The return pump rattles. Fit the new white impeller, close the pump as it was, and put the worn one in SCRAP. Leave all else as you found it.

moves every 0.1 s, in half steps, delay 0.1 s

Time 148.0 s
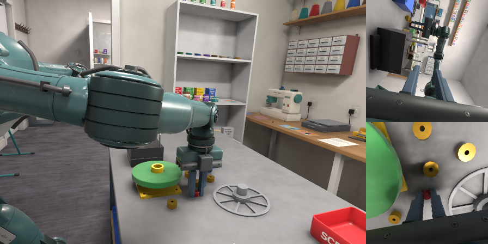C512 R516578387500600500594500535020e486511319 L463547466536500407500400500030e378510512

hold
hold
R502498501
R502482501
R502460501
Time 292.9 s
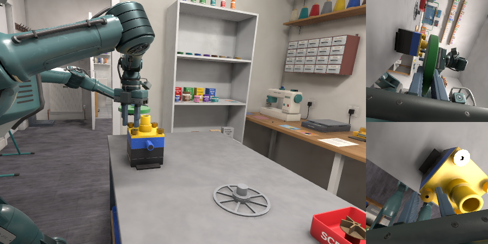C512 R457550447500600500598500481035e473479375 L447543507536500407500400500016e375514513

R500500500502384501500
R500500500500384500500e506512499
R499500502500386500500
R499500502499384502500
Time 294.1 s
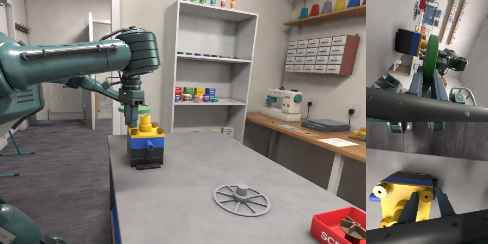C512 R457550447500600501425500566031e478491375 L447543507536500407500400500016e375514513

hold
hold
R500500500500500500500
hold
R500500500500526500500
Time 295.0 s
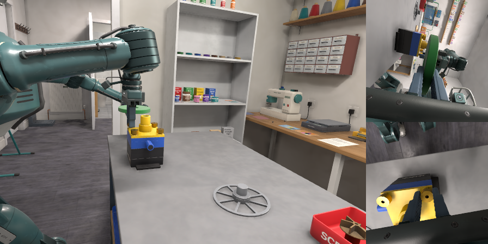C512 R457550447500600500466500594023e478490375 L447543507536500407500400500016e375514513

R500500500498616499500e493480503
R500500500498616499500
R500500500498614499500
R500500500498616499500
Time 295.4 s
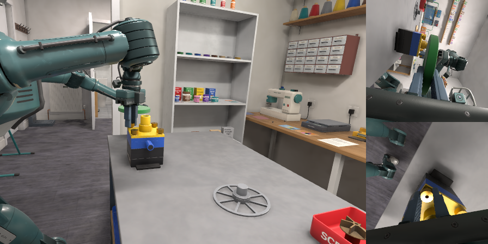C512 R457550447500600501558500582023e477486374 L447543507536500407500400500016e375514513

R500500500498616499500
R500500500498616499500e488476506
R500500500498616499500
R500500500498616499500
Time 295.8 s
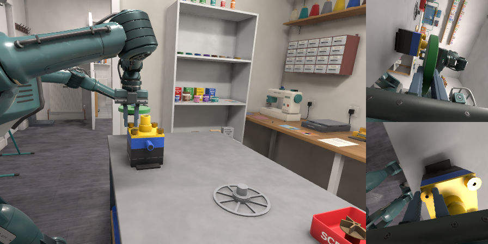C512 R457550447500600501598500520023e475483375 L447543507536500407500400500016e375514513

R500500500498616499500
R500500500498616499500
R500500500498616499500e484472506
R500500500498616499500
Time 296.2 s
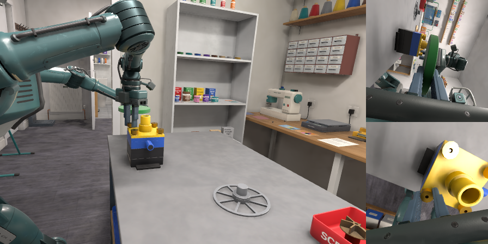C512 R457550447500600501579501439023e473478375 L447543507536500407500400500016e375514513

R500500500498616499500
R500500500498614499500
R500500500498614499500
R500500500498616499500
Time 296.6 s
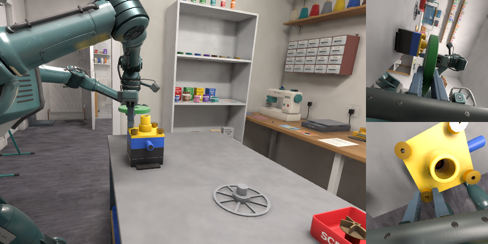C512 R457550447500600501495501400023e469471376 L447543507536500407500400500016e375514513

R500500500498616499500e472470512
R500500500497590500500
R500500500497546500500
hold
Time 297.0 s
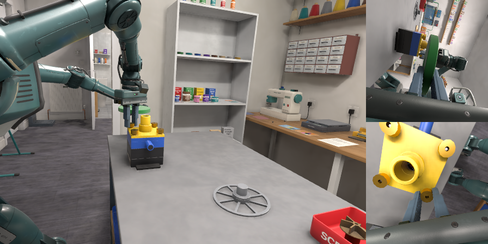C512 R457550447500600501439501421023e465467377 L447543507536500407500400500016e375514513

hold
R500500500500500500512
hold
hold
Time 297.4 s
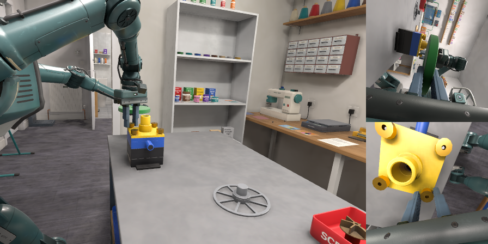C512 R457550447500600501437501422031e465467377 L447543507536500407500400500016e375514513

hold
R500500500499490502500
R500500500499452502500
R500500500500410500500
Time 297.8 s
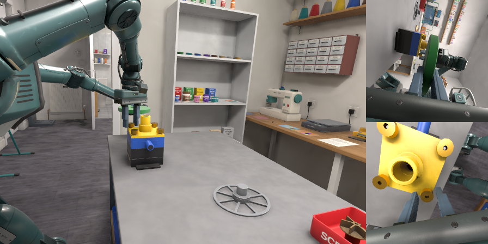C512 R457550447500600500443500418035e465467378 L447543507536500407500400500016e375514513

R500500500500388500500
R500500500500384500500
R500500500500384500500
R500500500500386500500
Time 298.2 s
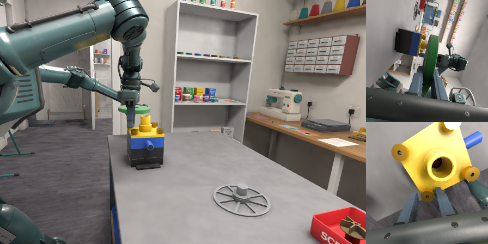C512 R457550447500600500520500402035e469473376 L447543507536500407500400500016e375514513

R500500500500384500500
R500500500500384500500e512520496
R500502500500384503500
R500502500499386502500
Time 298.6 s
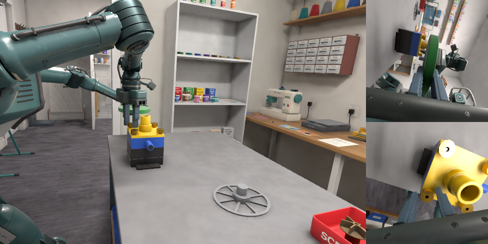C512 R457550447500600500592500461035e474479375 L447543507536500407500400500016e375514513

R500502500500386500500
R500500500502384501500
R500500500500384503500e507516497
R500500500500384500500
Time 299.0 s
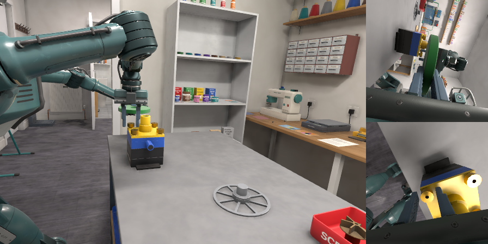C512 R457550447500600500594500534035e475483375 L447543507536500407500400500016e375514513

R497500500500384500500
R500500500500384500500
R500500500499384502500
R500500500499384502500
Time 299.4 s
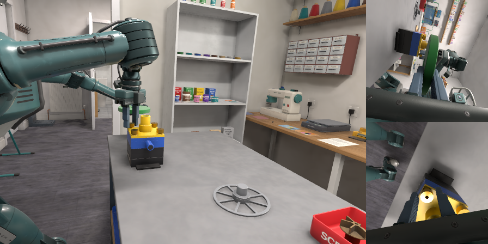C512 R457550447500600500536500593035e477487375 L447543507536500407500400500016e375514513

R500500500500384500500
R500500500502384501500e503508500
R500500500499386502500
R500500500500392500465
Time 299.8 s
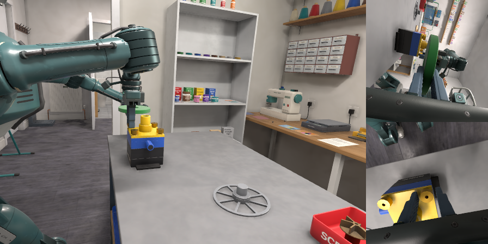C512 R457550447500600500444500583035e478490375 L447543507536500407500400500016e375514513

R500500500500432500500
R500500500500476500500
R499500502500496500500
R499500502500508500500
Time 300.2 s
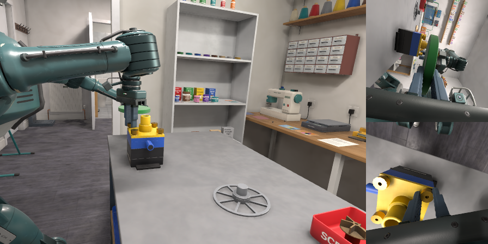C512 R457550447500600500422500562023e478492375 L447543507536500407500400500016e375514513

R500500500500548500500
R500500500500592500500
R500500500500612500500
R500500500501616498500
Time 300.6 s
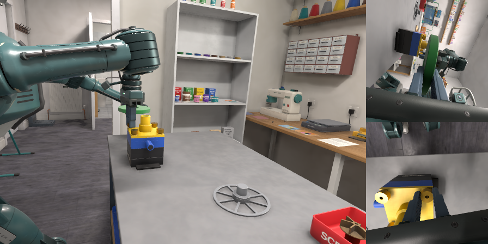C512 R457550447500600500457500590023e478491375 L447543507536500407500400500016e375514513

R500500500501616498500e494478501
R500500500500616500500
R500500500498614499500
R500500500498616499500
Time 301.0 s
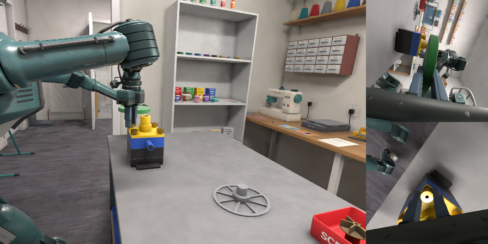C512 R457550447500600500549500587023e477487375 L447543507536500407500400500016e375514513

R500500500498616499500
R500500500498616499500
R500500500498616499500e488474504
R500500500498616499500
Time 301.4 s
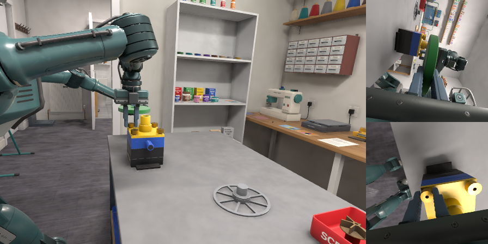C512 R457550447500600501595500530023e476484375 L447543507536500407500400500016e375514513

R500500500498616499500
R500500500498616499500
R500500500498616499500
R500500500498616499500
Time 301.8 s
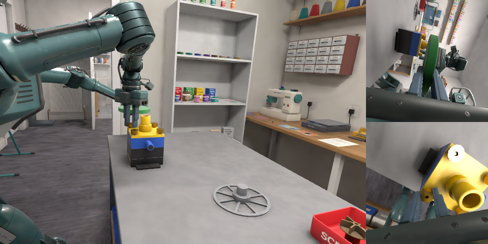C512 R457550447500600501585501448023e474479375 L447543507536500407500400500016e375514513

R500500500498616499500
R500500500498616499500
R500500500498616499500e477468508
R500500500498616499500
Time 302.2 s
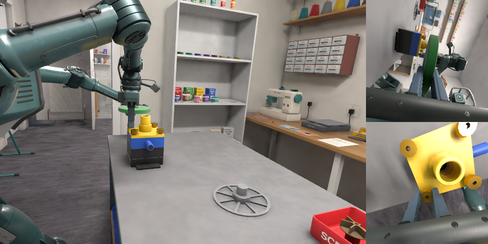C512 R457550447500600501516501401023e471474376 L447543507536500407500400500016e375514513

R500500500498614499500
R500500500498608499500
R500498500497568500500
R500498500497524500500
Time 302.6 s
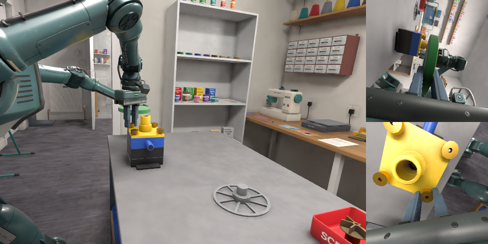C512 R457550447500600501439501421023e466467377 L447543507536500407500400500016e375514513

hold
hold
R499498502498500499512
hold
hold
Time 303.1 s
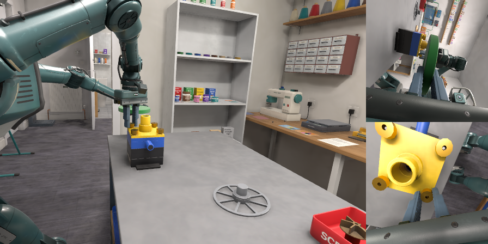C512 R457550447501600501438501422028e465467378 L447543507536500407500400500016e375514513

hold
R501502498499474502500
R501502498499430502500
R500500500502398501500
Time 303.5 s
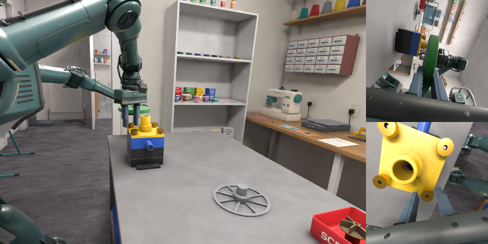C512 R457550447500600500449500414035e467469377 L447543507536500407500400500016e375514513

R500500500502386501500
R500500500500384500500
R500500500500384500500
R500502500500384500500
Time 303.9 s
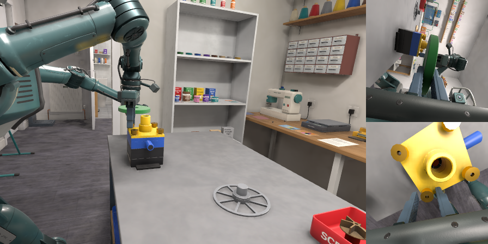C512 R457550447500600500520500402035e470474376 L447543507536500407500400500016e375514513

R500502500500384500500e511520498
R498500499499384502500
R498500499499384502500
R500500500502386501500
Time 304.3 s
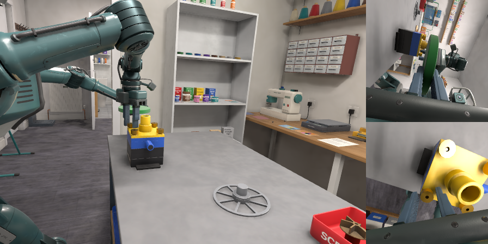C512 R457550447500600500592500461035e474480375 L447543507536500407500400500016e375514513

R500500500502386501500
R500500500500384500500
R500500500500384500500e504512501
R500500500499384502500
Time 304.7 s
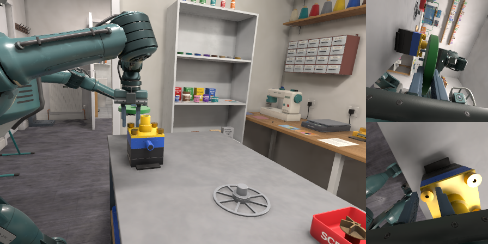C512 R457550447500600500594500534035e476484375 L447543507536500407500400500016e375514513

R500500500499384502500
R500500500500384500500
R500500500500384500500
R499500502500386503500
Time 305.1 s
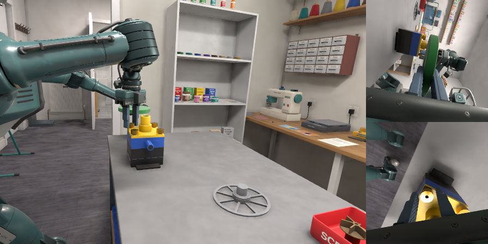C512 R457550447500600500536500593035e477487375 L447543507536500407500400500016e375514513

R500502500499386502500
R500500500500384500500e502508501
R500500500500384500500
R500500500500410500465
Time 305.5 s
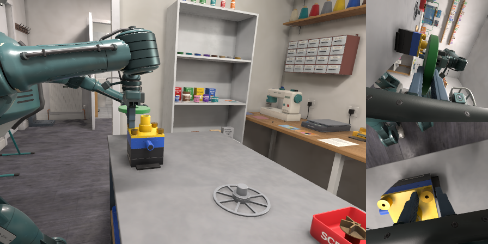C512 R457550447500600500444500583035e478491375 L447543507536500407500400500016e375514513

R500500500500456500500
R500500500500488500500
hold
hold
